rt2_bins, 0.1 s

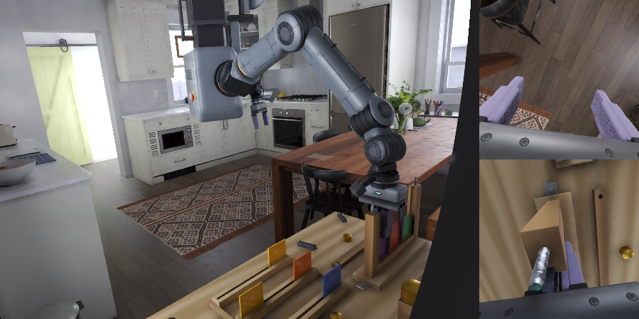R 229 -743 119, 0 0 -100, -41 91 0, 12. L 347 388 219, 10 -9 -99, -79 -61 -2, 94. Base. Camera -281 -1336 520, 26 93 -26, 95 -29 -8

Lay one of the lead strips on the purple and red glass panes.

0 128 128 127 128 128 128 255 128 128 128 128 128 128 0 128 128 128
